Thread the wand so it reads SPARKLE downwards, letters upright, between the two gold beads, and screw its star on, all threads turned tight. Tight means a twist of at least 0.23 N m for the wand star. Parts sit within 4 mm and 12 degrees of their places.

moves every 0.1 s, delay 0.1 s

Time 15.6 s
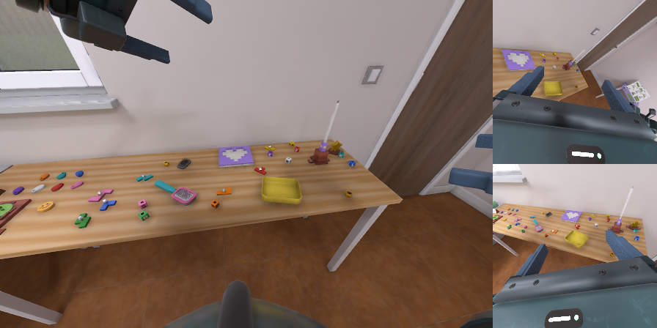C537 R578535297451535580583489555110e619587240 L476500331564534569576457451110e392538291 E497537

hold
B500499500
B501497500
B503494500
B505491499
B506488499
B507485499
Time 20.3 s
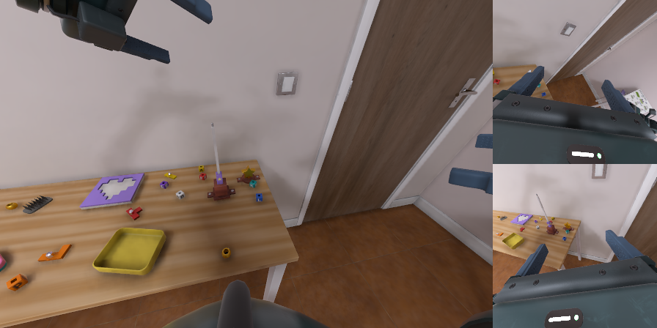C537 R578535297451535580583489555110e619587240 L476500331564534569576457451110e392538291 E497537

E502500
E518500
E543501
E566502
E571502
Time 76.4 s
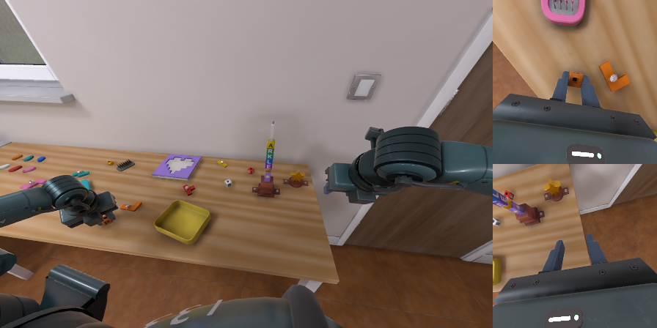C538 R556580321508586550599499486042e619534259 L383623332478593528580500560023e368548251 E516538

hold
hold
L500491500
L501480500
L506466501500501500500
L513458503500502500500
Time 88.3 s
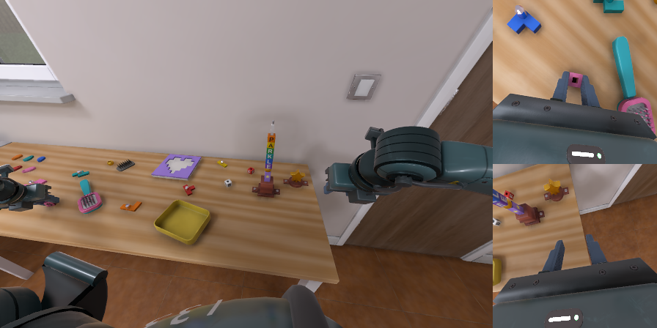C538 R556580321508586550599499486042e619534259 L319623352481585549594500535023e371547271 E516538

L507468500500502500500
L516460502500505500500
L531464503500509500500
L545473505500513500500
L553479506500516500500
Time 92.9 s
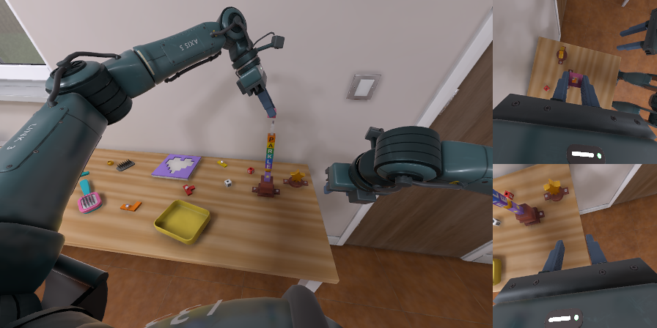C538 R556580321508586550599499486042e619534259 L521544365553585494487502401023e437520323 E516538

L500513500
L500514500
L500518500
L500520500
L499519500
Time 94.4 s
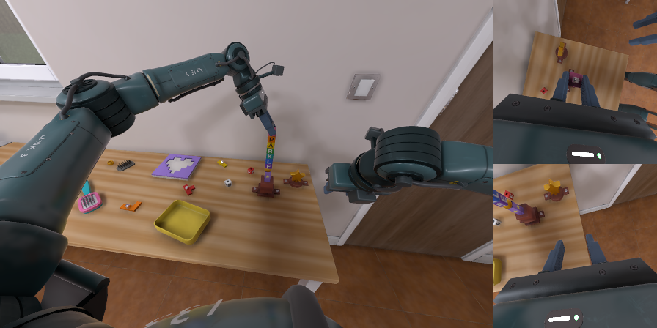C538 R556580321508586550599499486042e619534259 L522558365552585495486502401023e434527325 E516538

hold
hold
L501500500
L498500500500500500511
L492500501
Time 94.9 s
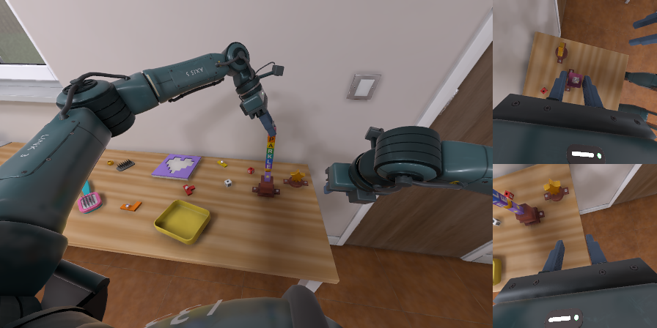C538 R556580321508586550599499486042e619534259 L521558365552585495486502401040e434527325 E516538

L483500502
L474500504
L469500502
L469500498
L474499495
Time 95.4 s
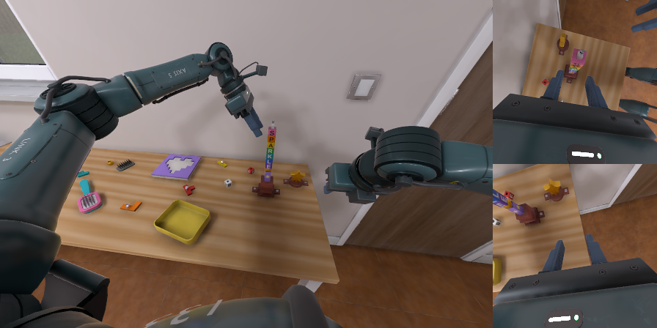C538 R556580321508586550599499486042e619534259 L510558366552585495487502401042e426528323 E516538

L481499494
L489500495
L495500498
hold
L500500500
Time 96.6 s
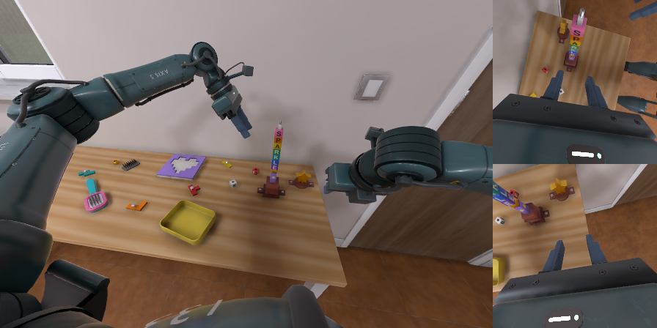C538 R556580321508586550599499486042e619534259 L502558364552585495486502401042e418529321 E516538

B501532519
B500534520
B500534521
B500533521
B501531519
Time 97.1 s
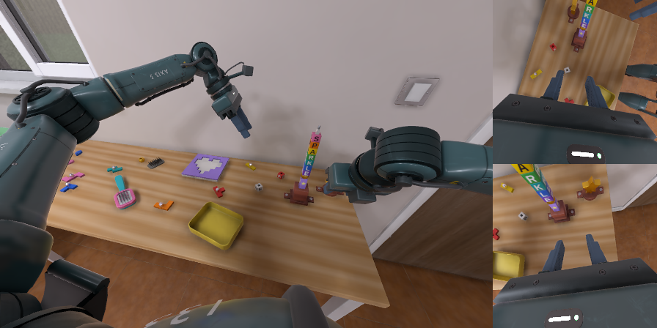C538 R556580321508586550599499486042e619534259 L502558364552585495486502401042e418529321 E516538

B501528516
B500523514
B500517511
B500510507
hold
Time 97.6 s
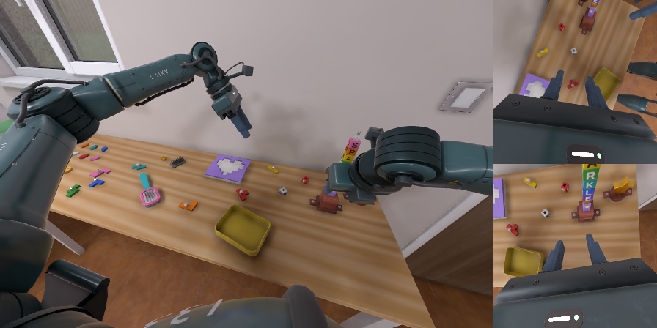C538 R556580321508586550599499486042e620534259 L502558364553585495486502401042e418529321 E516538

hold
hold
hold
hold
hold
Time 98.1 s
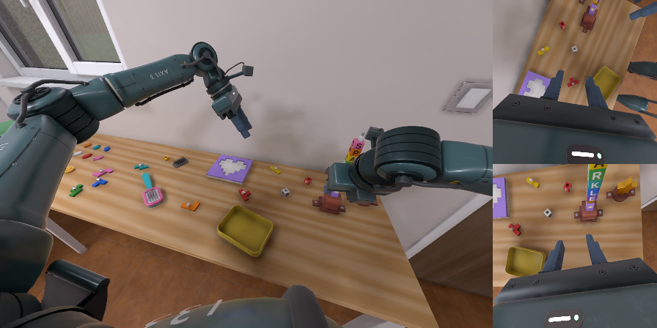C538 R556580321508586550599499486042e619534259 L502558364552585495486502401042e418529321 E516538

hold
L494503503500497500504
L488507507500493499500
L480512512500488498500
L473515516500484498500
L469517518500482498500
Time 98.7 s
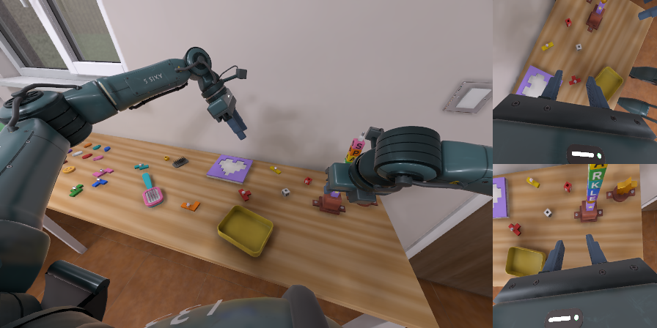C538 R556580321508586550599499486042e619534259 L497561367554584500496502400046e413531319 E516538

L467518519500482498500
L467518519500482497500
L467518519501481497500
L466518520501481498500
L466518519501481498500
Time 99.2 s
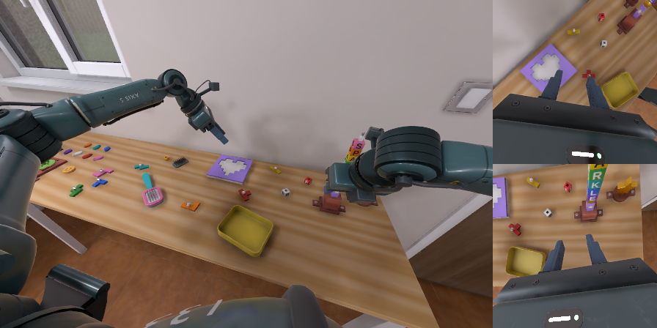C538 R556580321508586550599499486042e619534259 L480571377555582519530502405046e401536312 E516538

L466518519501481498500
L466518519501481498500e487504489
L465518520501481498500e489503490
L465518519502481498500e490504491
L465518519502481499500e491505491
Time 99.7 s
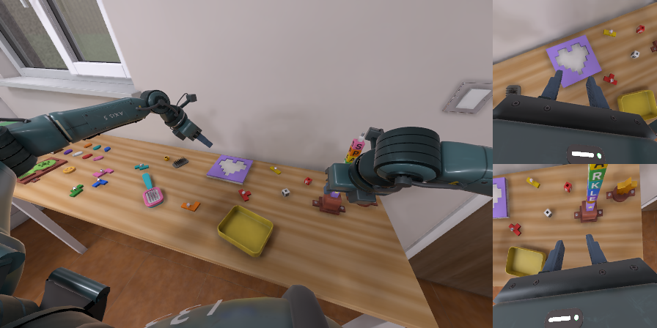C538 R556580321508586550599499486042e619535259 L462581388548579538562501421046e393539306 E516538

L465517519502481499500e493505493
L465518519502481499500e495505495
L465518518502481499500e496503495
L465517518502481498500
L465518518503482499500
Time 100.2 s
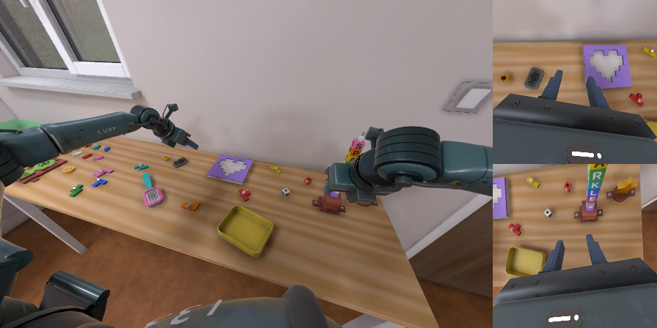C538 R556580321508586550599499486042e619534259 L443590399533577555586501448046e389542303 E516538

L464519518503481499500
L464518518502481499500
L464517518502481500500
L464517518503481500500
L464518517503481500500
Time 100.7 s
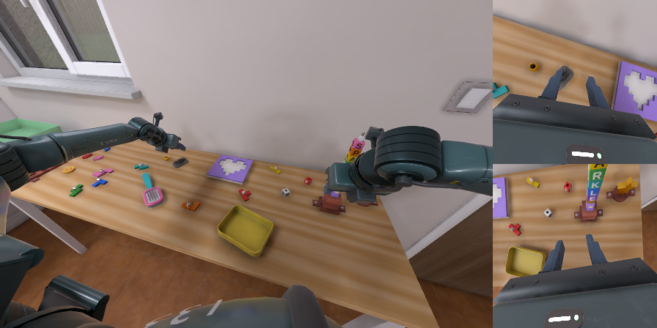C538 R556580321508586550599499486042e619534259 L424600409513573567598500481046e390545304 E516538

L464518516503481500500
L466517516503482500500e513504512
L468515514502483500500e514504511
L476510511502487500500
L483509507501491501500
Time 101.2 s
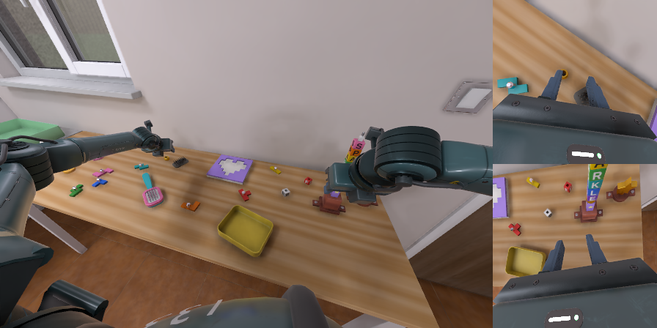C538 R556580321508586550599499486042e619534259 L405609418490570570599500515046e396548309 E516538

L492504504
L498500501500499500500
hold
hold
L499506504
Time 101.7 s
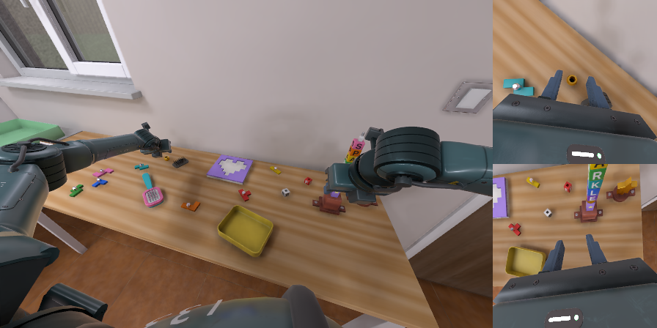C538 R556580321508586550599499486042e619534259 L400611420484570570597500523046e399550311 E516538

L498513508
L498519509
L498520506
L499519503
L500515501501500500477
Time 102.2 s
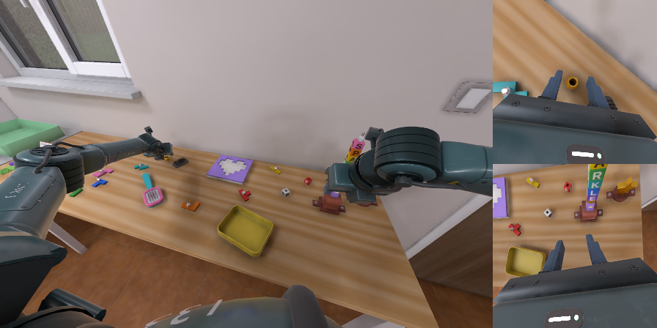C538 R556580321508586550599499486042e619534259 L400618423484570570597500523046e404555314 E516538

L500508500
hold
L500500500
hold
hold
R508504499499498500500 L500491500
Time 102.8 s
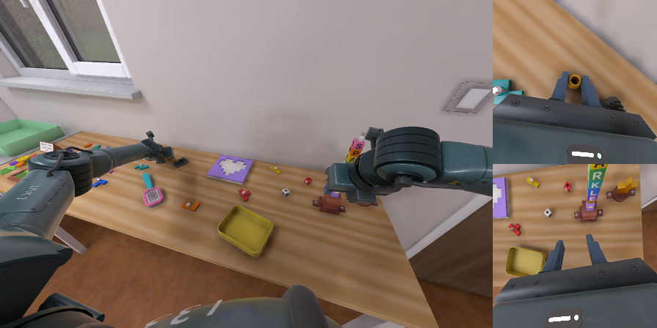C538 R556580321508586550599499486042e619534259 L399622423484569571597500523026e406557315 E516538

R517509497498495500500 L501480500
R529514494497492501500 L506466497500501500500
R537519492497489501500 L513459494
R543522491496487500500 L527463487500502500500
R546523491495487500500 L540472482500504500500
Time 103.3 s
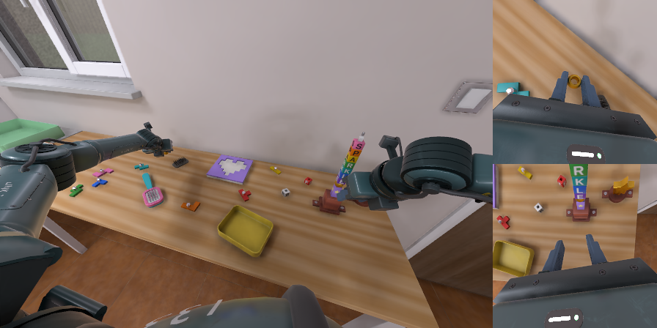C538 R567586319502588548600499497042e627539247 L402610422484569571598500522026e400550312 E516538

R547523491495487500500 L546479479500504500500
R546523490495486500500 L547481478500504500500e493489495
R544522490496487499500 L548482478500504500500e496489497
R541520491496488499500 L549482478499504500500e499492500
R531515494497491499500 L549483477499504500500e503493502
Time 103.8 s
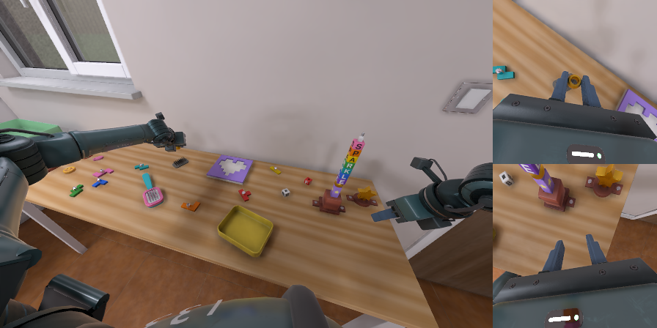C538 R591598314491591540598500522042e632543226 L426597410489569572599500515026e395543308 E516538

R520510496498494499500 L549482478500505500500e505492504
R509505498 L548483478500504500500
R503501499500499500500 L548482478499504499500
L548482478499504499500
L548482478500504500500
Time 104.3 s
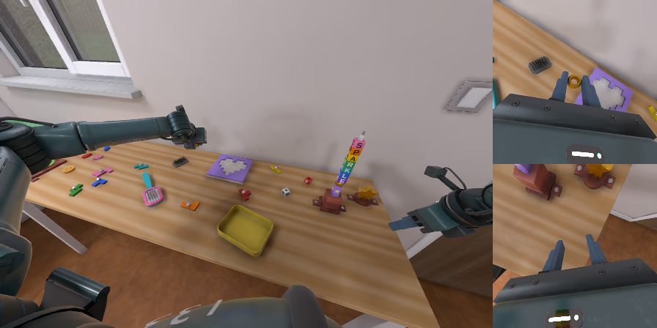C538 R601602312488593536595500531042e633544221 L455586396496569572600500506026e399539312 E516538

L549482478500504500500e519490513
L549482477500505500500e521488513
L548482477500505500500e523489513
L548483477500504500500e528489514
L549481478500504500500
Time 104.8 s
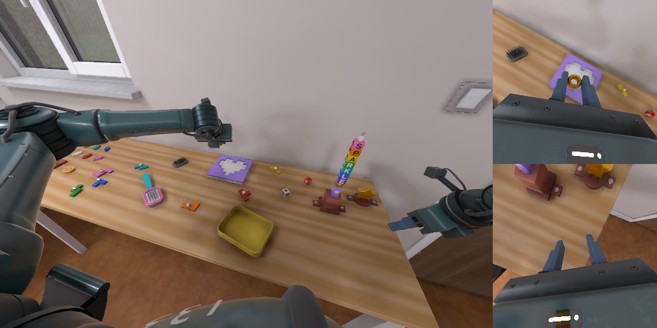C538 R601602312488593536595500531042e633544221 L478577385501569572600500499026e409535317 E516538

L548482478500504500500
L548482478500504500500
L548482477500504500500
L548482477499504500500e536486507
L548482477500505500500e539485505
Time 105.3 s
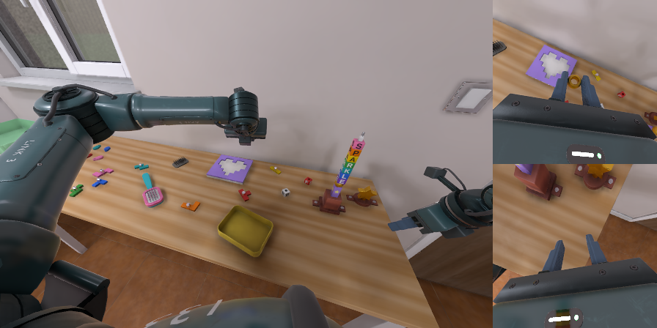C538 R601602312488593536595500531042e633544221 L504567372506569572600500491026e427529324 E516538

L548482478500505500500
L548482477500504499500
L548482477500504499500
L548482477500504500500
L548482478500504500500
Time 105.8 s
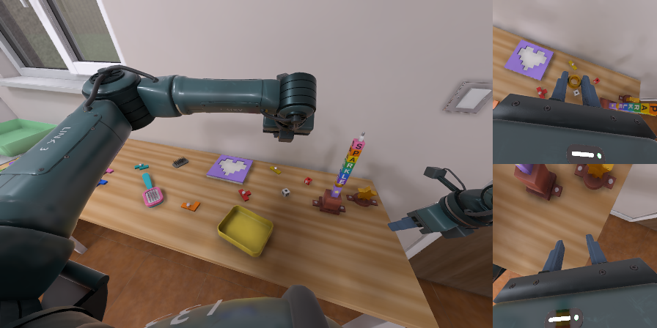C538 R601602312488593536595500531042e633544221 L530558359512569571599500483026e449523325 E516538

L548481477500505500500
L548482477500505500500
L548482477500504499500
L546483478501504499500
L542484480501504500500
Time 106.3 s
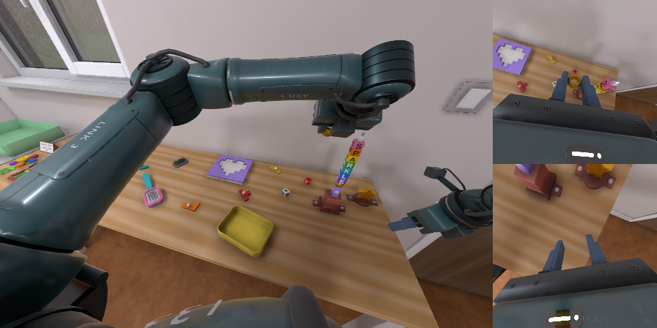C538 R601602312488593536595500531042e633544221 L556548347517570570597500476026e473518318 E516538

L532488485500503500500
L521492490500502500500
L510496495
hold
hold
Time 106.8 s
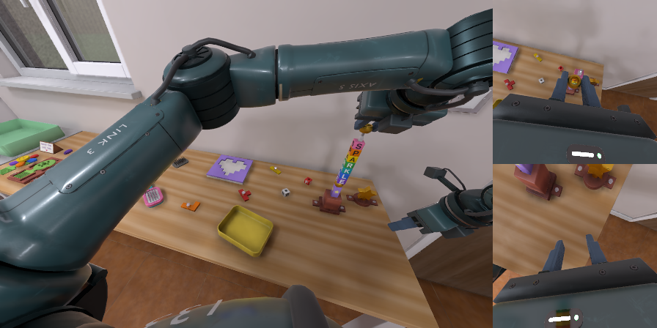C538 R601602312488593536595500531042e633544221 L571542339520569569596500471026e486515310 E516538

hold
L505501507500500499500
L510501515
L513503518501500499500
L513505517501501498500
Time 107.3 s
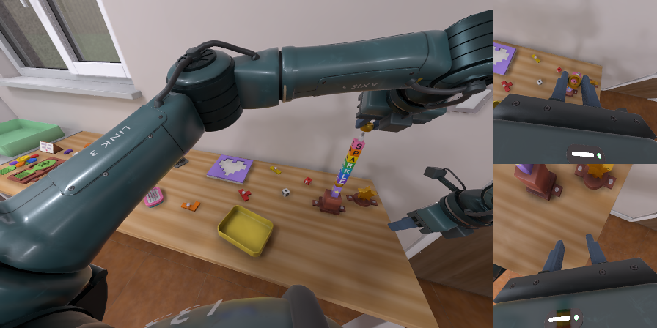C538 R601602312488593536595500531042e633544221 L573542342521569569596499471026e488516309 E516538

L509509511
L503511505
L501513501
L500514500
L500514500
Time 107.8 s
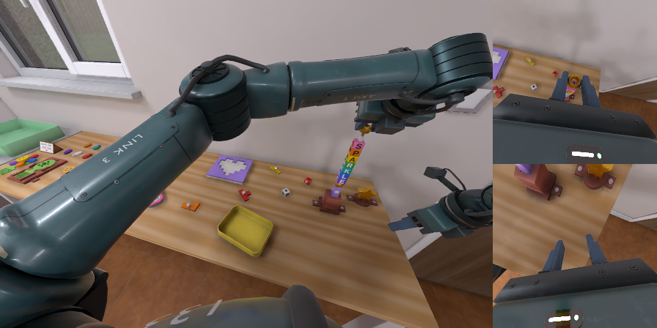C538 R601602312488593536595500531042e633544221 L577547347523568569596498471026e490520309 E516538

L500512500
L500508500
hold
hold
hold
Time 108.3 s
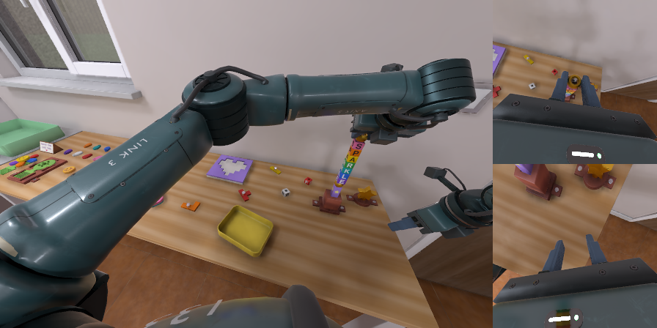C538 R601602312488593536595500531042e633544221 L577552347523568569596498471026e490522310 E516538

L500500500500500500508
hold
hold
hold
R500500503499498500507 L498500495500500500511
R501500506498496499500 L496499486
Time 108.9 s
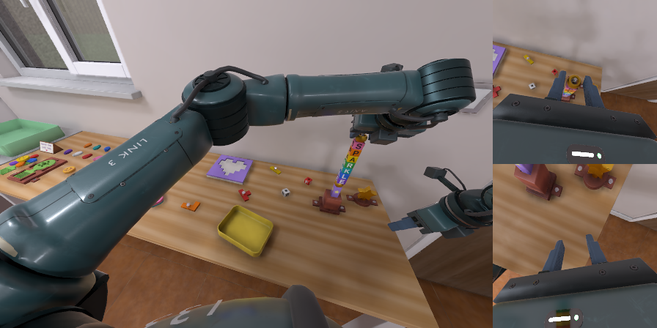C538 R601602312488593536595500531042e633544221 L577552347523568569596498471034e490522310 E516538

R501500512497492499500 L491499476
R502500517495488498500 L484500465
R503501521494485497500 L473500466
R503501523494484497500e492496534 L460500475e470489513
R503500524495483497500 L452500492
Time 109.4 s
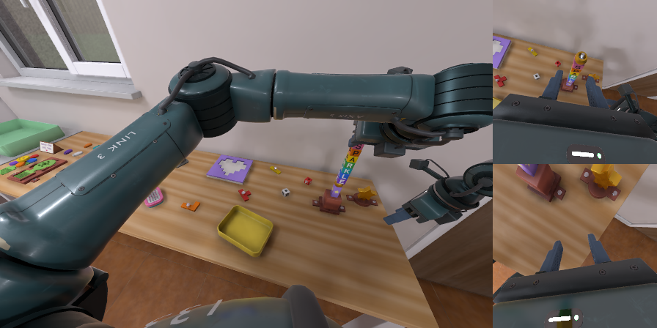C538 R602603319485595527588500547049e631544232 L569552334523568570595498470045e484519313 E516538

R503499524495483496500 L450501511
R504500524495483495500 L450501524
R504500524495483495500 L450501529
R504500524495483495500 L451500528
R504500524496483495500 L454500526
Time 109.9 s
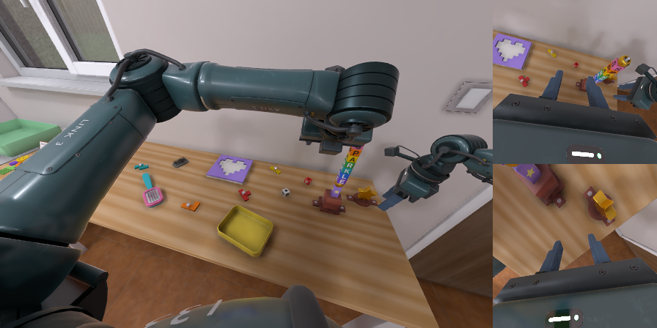C538 R605603333487598511566500575049e623543255 L541552341523568570595498470045e453519323 E516538

R504501524496483494500 L462500522
R505501524496483494500 L473500516
R505500524497484494500 L484500509
R505500523498485494500
R504500519499487495500
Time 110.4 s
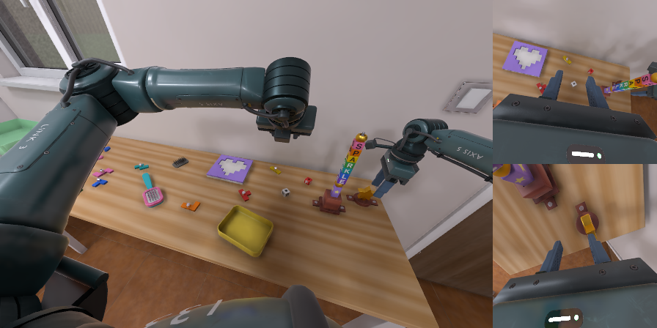C538 R607603345494600502543501590049e612543269 L526552350523568570595498470045e440521324 E516538

R503500513499491497500
R502500507499495498500 L500500500
R501500503
hold
hold
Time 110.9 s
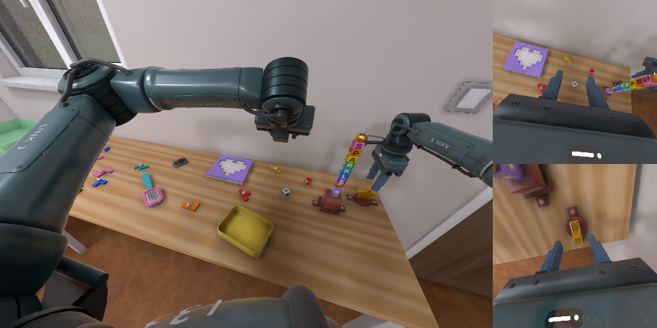C538 R608603352500600499529501596049e604543277 L525552350523568570596498471045e440521324 E516538

R501508501501499500500
R502517502501498499500
R502523502
R501524502
R501522501
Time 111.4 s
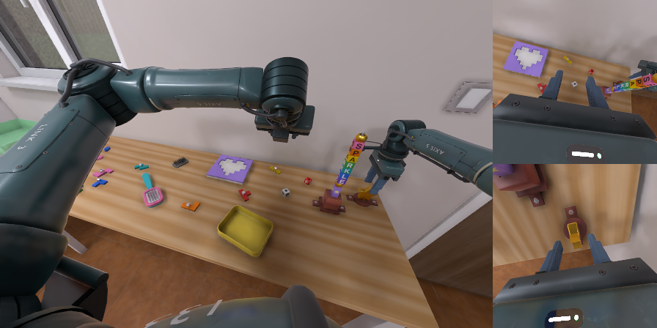C538 R609609352501600500527499596049e603546277 L525552350523568570596498471045e440521324 E516538

R501517500500500500466
R500509500
hold
hold
R500500500
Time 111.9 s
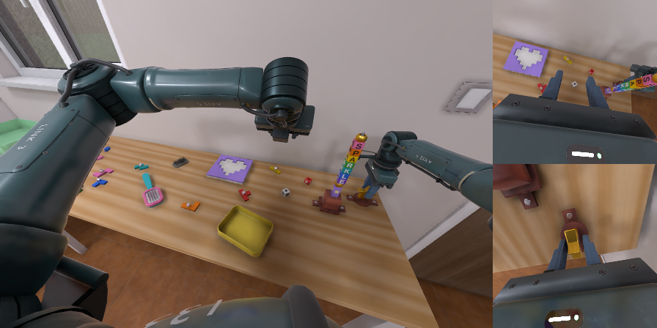C538 R609617353500600500527500596025e601550278 L525552350523568570596498471045e440521324 E516538

hold
hold
R500491500500500500494
R500480500
R499466500
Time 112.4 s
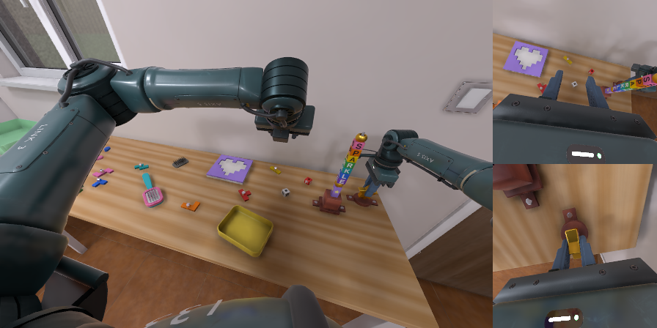C538 R609614353500600500527500596019e602549278 L525552350523568570596498471045e440521324 E516538

R497456499
R495449498500499500500
R492448498500498501500
R490447497500497501500
R489447497500497500500
